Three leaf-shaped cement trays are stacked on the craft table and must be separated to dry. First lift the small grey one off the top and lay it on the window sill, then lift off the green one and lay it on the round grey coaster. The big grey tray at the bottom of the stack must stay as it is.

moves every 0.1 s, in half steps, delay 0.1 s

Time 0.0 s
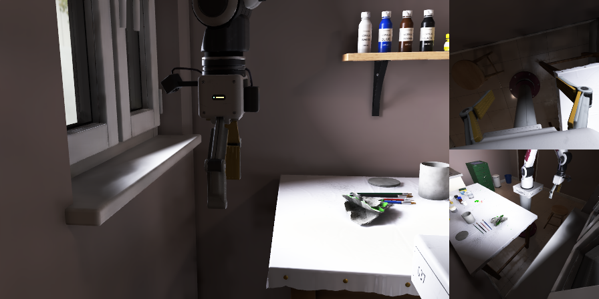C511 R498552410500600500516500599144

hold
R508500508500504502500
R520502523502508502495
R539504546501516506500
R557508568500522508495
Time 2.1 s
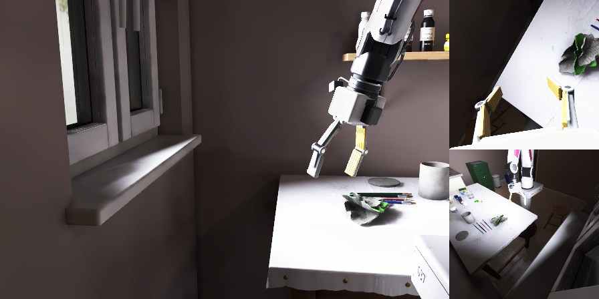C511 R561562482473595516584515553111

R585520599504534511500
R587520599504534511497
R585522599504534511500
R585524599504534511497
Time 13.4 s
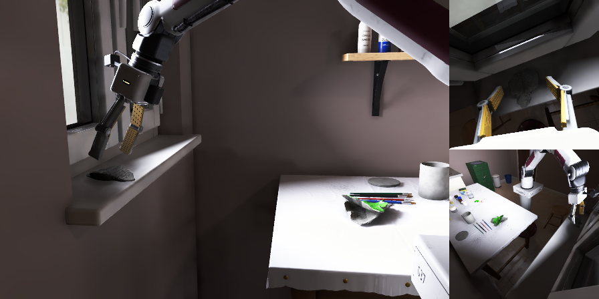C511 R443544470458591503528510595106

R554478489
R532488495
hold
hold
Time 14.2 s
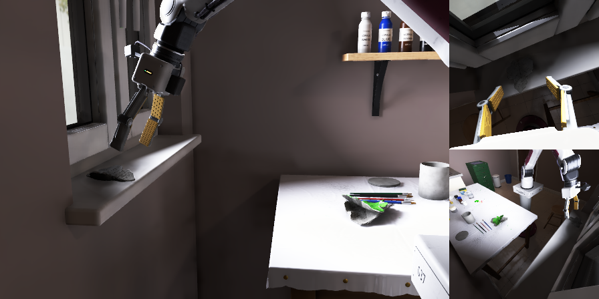C511 R453542470459591504532510594106

R595514535498536498504
R612516541498542498500
R619518545499546496500
R623520546497546495500
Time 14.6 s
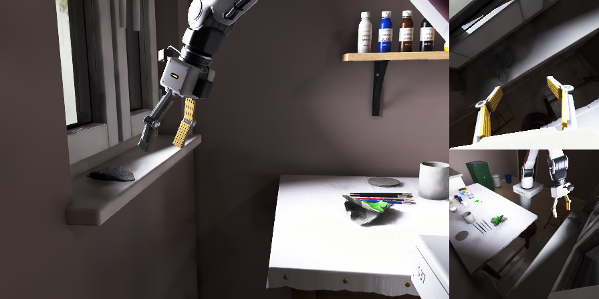C511 R471545477462592513553511584110

R623520544497546493503
R623522544497546493500
R623522544499546494500
R623524546499546496500
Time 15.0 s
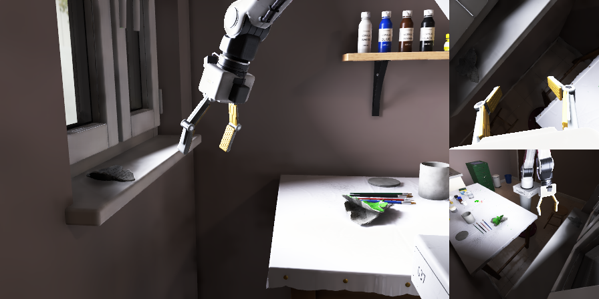C511 R493548484469593521575510565113

R623526546499546496504
R621528545499546496500
R622530543499548494500
R622530543499548494500
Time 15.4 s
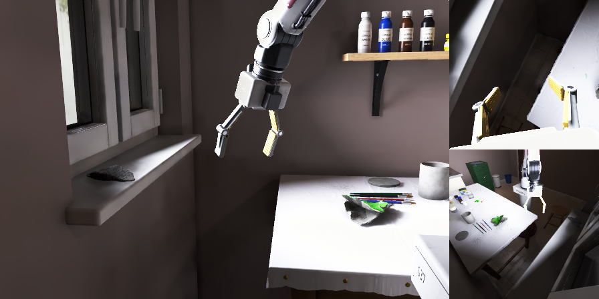C511 R512552491476593527589510545117

R622530543497548493503
R623532544497546495500
R623534544499546496500
R622536543499546494500
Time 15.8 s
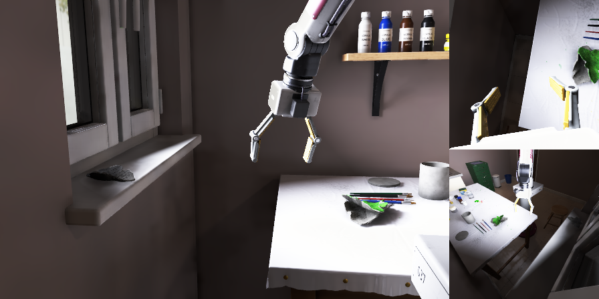C511 R537559500488595531599508514120

R620536543499546494503
R622538543499546494500
R622538543499546496500
R622542543499546496500
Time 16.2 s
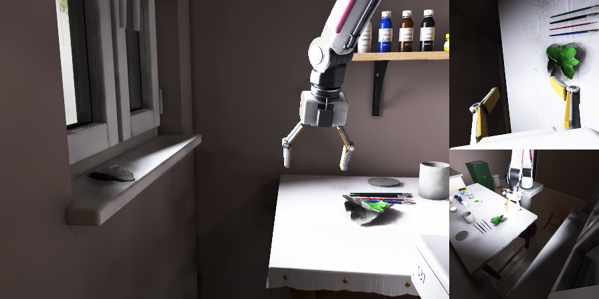C511 R559565507500595531599505486123

R620542543499546494503
R616540542499544494500
R608536538499540494500
R587528532499532496500
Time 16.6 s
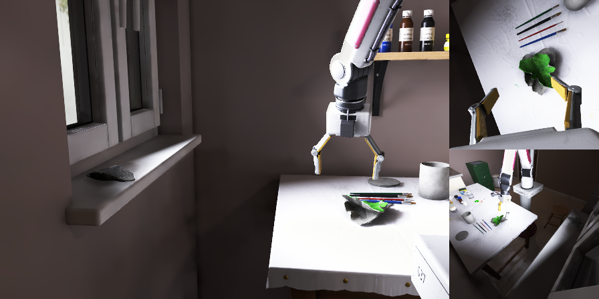C511 R579573514510595529591502460126

R561522522499524496500
R532512513500514498500
R515506505
hold
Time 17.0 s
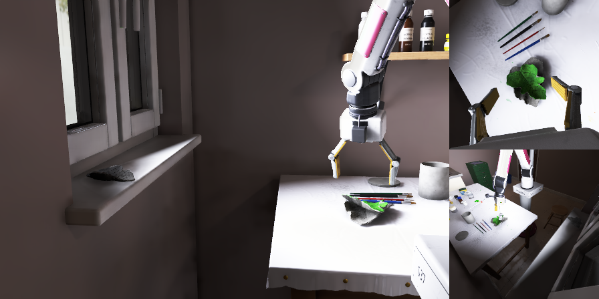C511 R587576517514595527587501450126

hold
R500500500
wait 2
R500514500
R500528500
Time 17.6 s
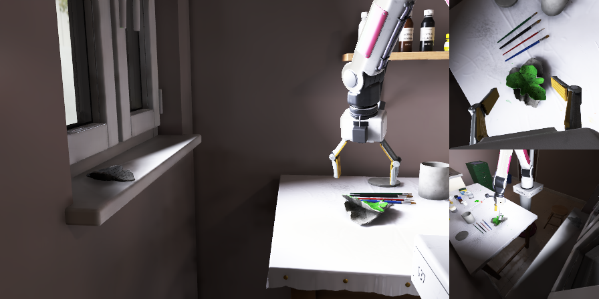C511 R588576517515595527586501450126

R502546500
R502552502
R502548502
R501538504
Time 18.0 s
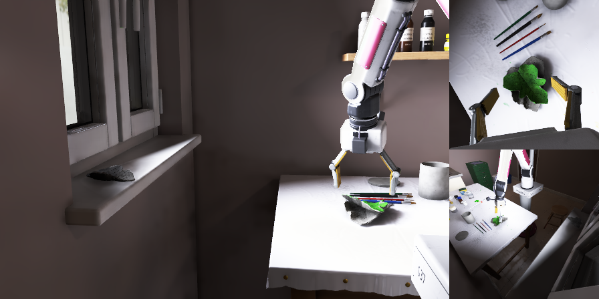C511 R588583517515595527586501450126

R503528505
R503524505
R503522505
R503520505
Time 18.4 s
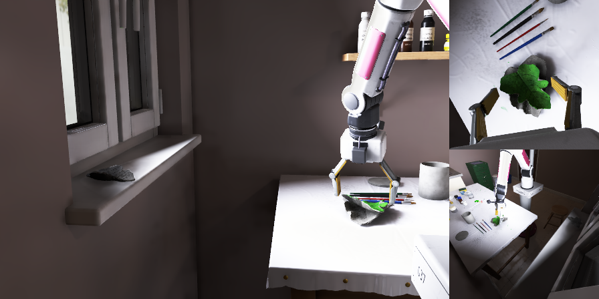C511 R588589518515595527586501450126

hold
hold
R500500502
hold
hold
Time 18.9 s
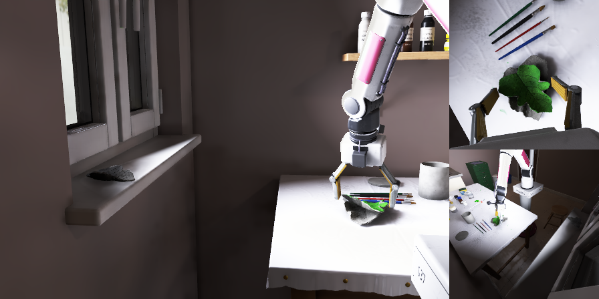C511 R589591519515595527586501450126

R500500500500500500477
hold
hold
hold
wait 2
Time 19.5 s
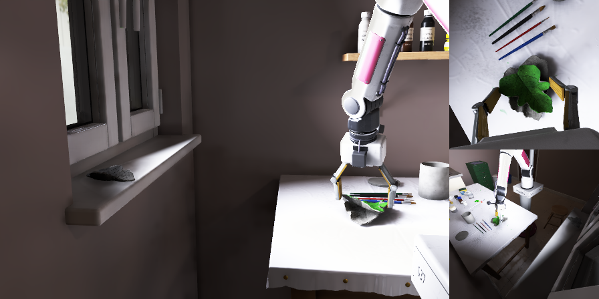C511 R589591519515595527586501450118

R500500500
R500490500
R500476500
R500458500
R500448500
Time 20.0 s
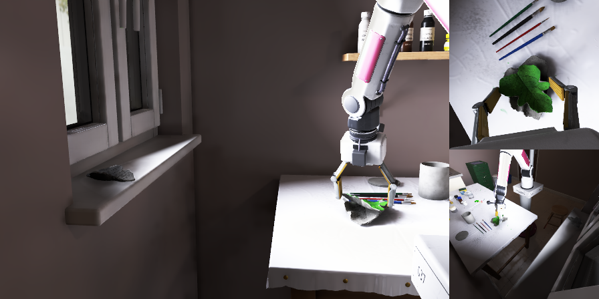C511 R589588519515595527586501450118

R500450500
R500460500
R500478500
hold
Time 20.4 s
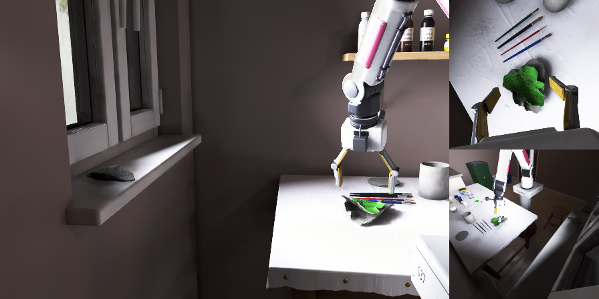C511 R589580519515595527586501450120

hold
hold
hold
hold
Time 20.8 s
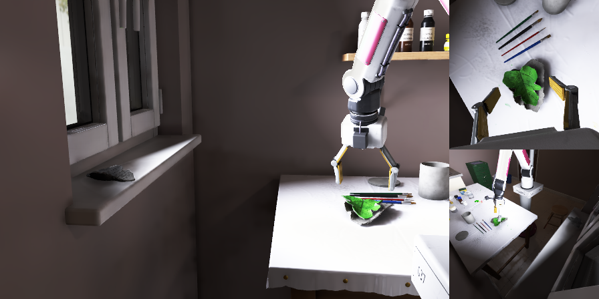C511 R589579519515595527586501450117

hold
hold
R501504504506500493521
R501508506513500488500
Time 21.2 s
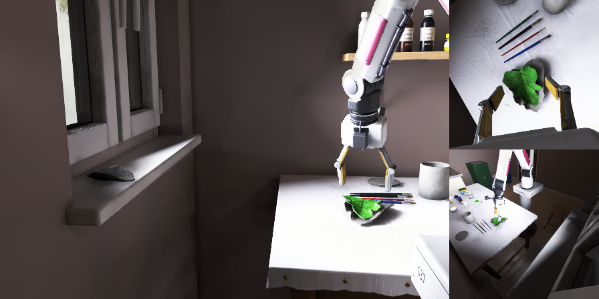C511 R589580519516595528586501450103

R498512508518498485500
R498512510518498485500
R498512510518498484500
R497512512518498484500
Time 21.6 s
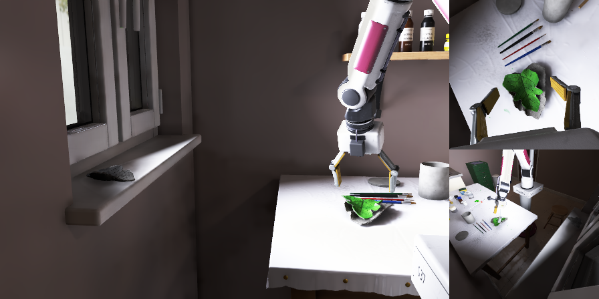C511 R589582521524590537587498450124

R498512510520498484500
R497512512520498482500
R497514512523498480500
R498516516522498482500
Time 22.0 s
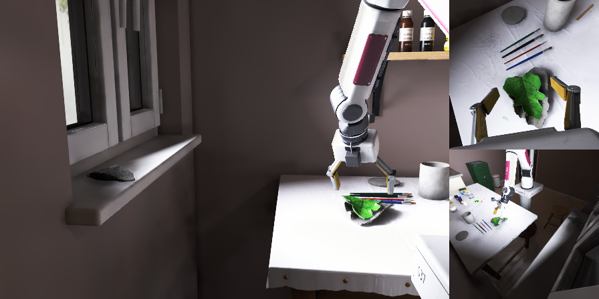C511 R589584522533581548587494451124

R500520516520498486500
R503522515512500490500
R503524513507500495500
R506522511
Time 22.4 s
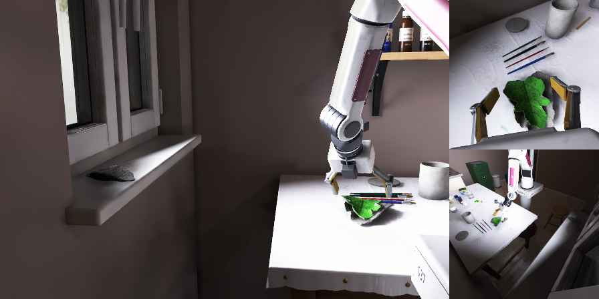C511 R589588525538575555587492451124

R506522510
R505516507
R503510503
hold
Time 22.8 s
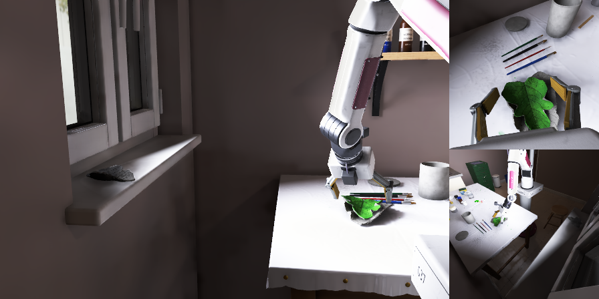C511 R590591526538574555587492451124

hold
R500500500
R500500500500500500470
hold
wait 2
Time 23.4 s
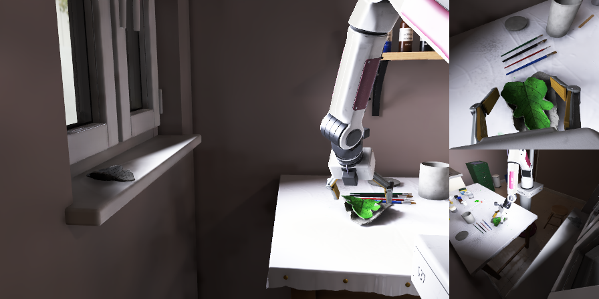C511 R590591526538574555587493451124

hold
hold
hold
R500492500
R500480500
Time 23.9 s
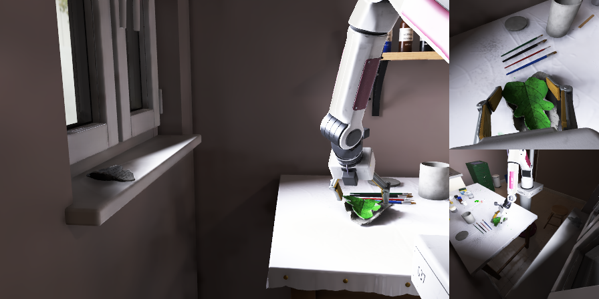C511 R590591526538574555587492451107

R500462500
R500450500
R500448500
R500456500
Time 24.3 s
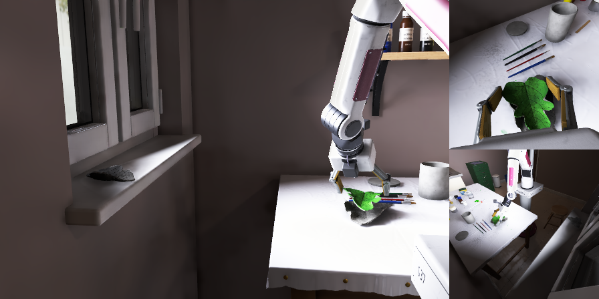C511 R590585526538574555587493451107

R500472500
hold
hold
hold
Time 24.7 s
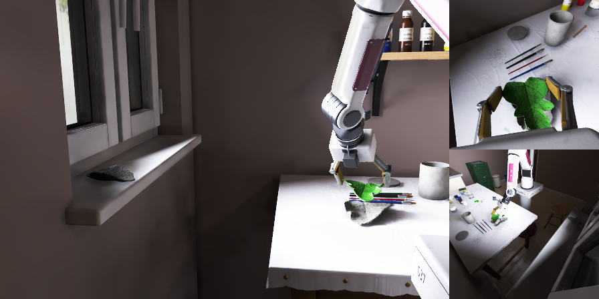C511 R590580526538574555587493451107

R507492516
R517484534500496498500
R532476560498492498500
R542474579498486498500
R547474592498480498500
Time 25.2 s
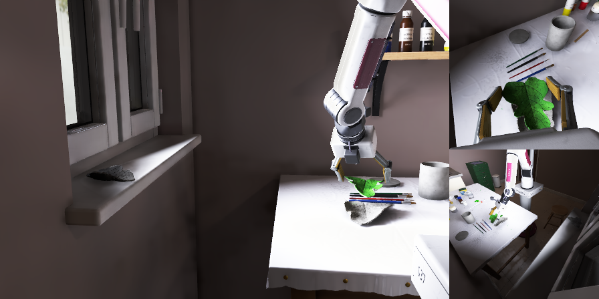C511 R592578531537574556588492453107

R550474599498476498500
R551472601498476498500
R552474600498476498500
R547478592501478496500
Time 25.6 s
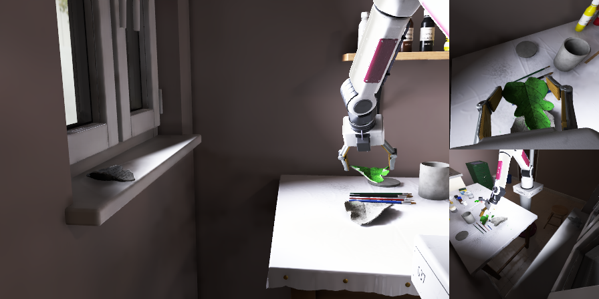C511 R602573550530575559593489466107

R541486583501480496500
R536490576501482496500
R534496569500482498500
R532498567500482498500
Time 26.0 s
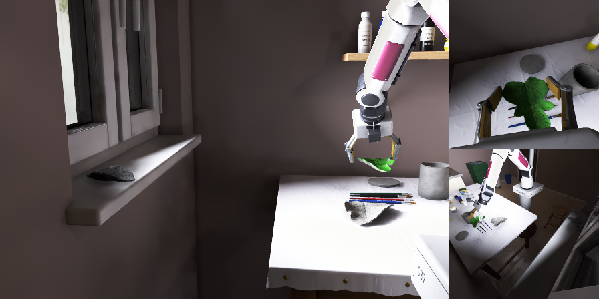C511 R609571563525575562596487476107

R533502565500484498500
R533508565498484498500
R533514565498484498500
R534518567498484498500
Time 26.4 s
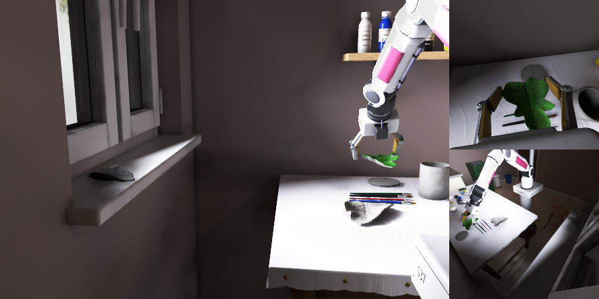C511 R616572576519575563598486487107

R534522567500484498500
R534528569501482496500
R531532564501484496500
R527530555500486498500
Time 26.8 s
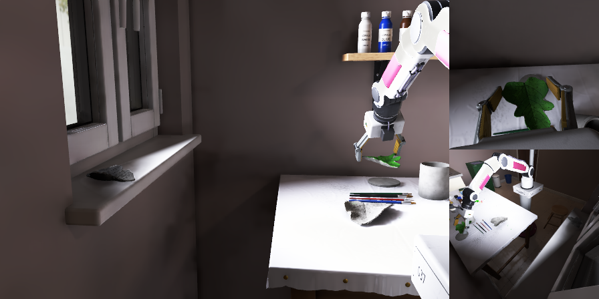C511 R622576588514576564599484497107

R520524539500490498500
R511514523
hold
hold
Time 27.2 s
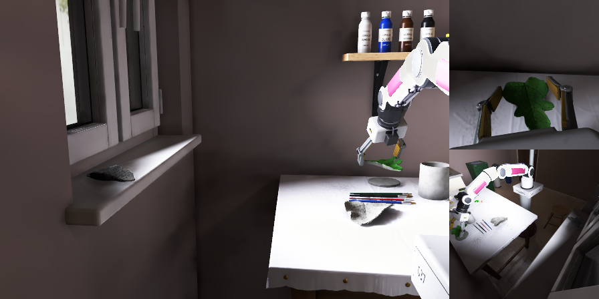C511 R625580595511576565599483503107

hold
R503510505500496500500
R506524511500492500500
R509540516500488500500
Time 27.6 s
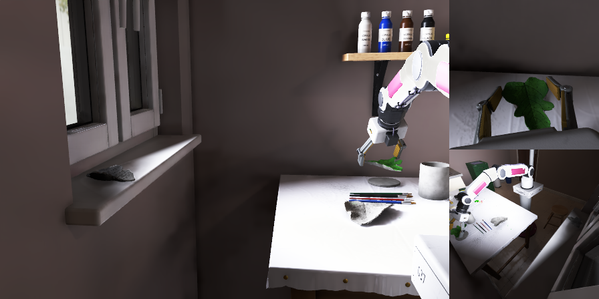C511 R625581595510576565599483504107

R509544516502488500500
R505538513502490500500
R502528509
R501522504
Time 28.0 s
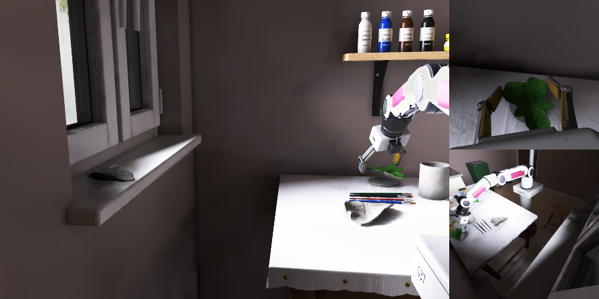C511 R627587598506575566598483510107

R502520502500498500500
R502518502
R500518500
hold
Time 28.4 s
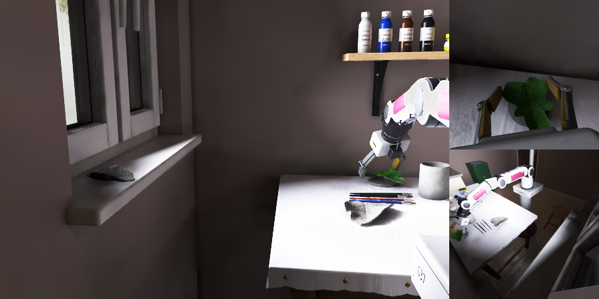C511 R627591598505575566598483512107

hold
hold
R500502500500500500517
hold
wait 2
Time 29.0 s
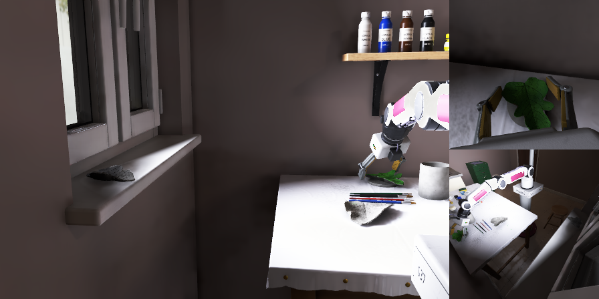C511 R627592598505575566598483512107

hold
hold
R500498500
R499490494
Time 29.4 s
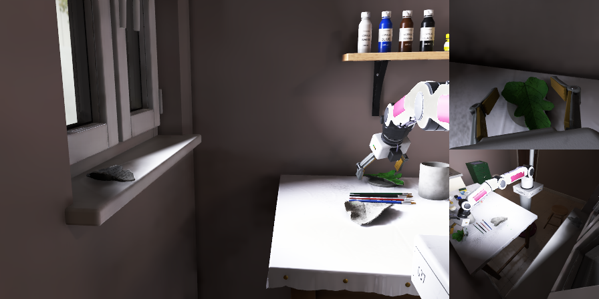C511 R627593598505575566598483512124

R499482485
R498472479500500500503
R498460471
R499446467500500500514
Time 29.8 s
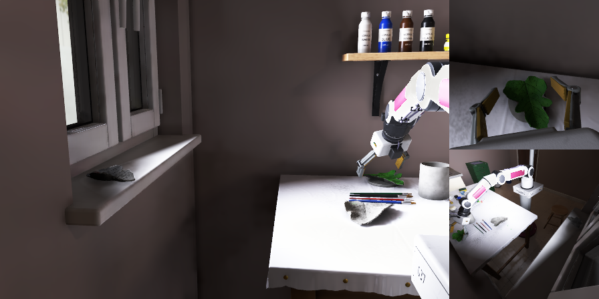C511 R627588595505575566598483512127

R498426465
R497420469498500500506
R497426475
R498448481
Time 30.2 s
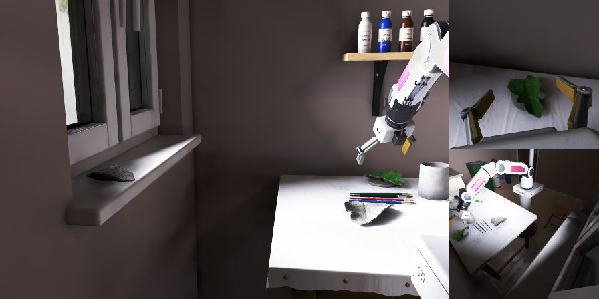C511 R626575590505575566598483511144

R498472489
hold
R500498500
hold
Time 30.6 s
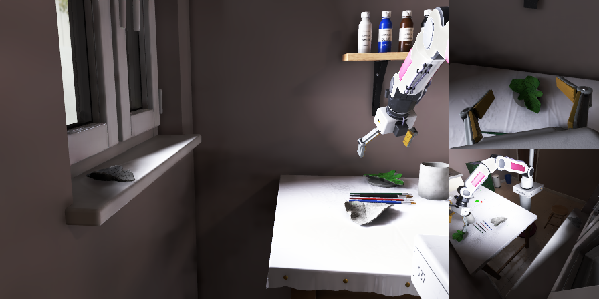C511 R626572588505575566598483512144

hold
hold
hold
hold
